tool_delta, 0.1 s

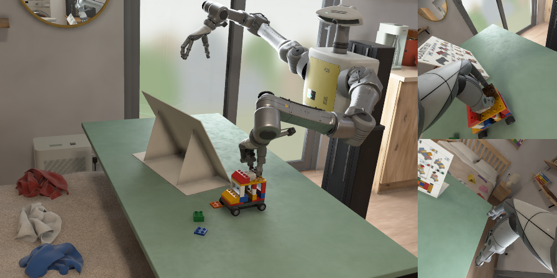R -34 420 2281, 0 100 0, -92 0 -38, 104, tips 9 -10 133, 25 112 135, 6 113 135, -11 113 131. L 186 626 1435, 11 99 7, 41 2 -91, 13, tips 15 -31 134, 16 -73 135, 7 -48 67, -11 -46 60. Base. Camera 749, 2 34 94, 100 -6 0

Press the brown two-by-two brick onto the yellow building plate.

R500500500500500500500t500500500i500500500m500500500r500500500 L500500506500500500487t508477493i503523493m500500500r500501501 B500500500
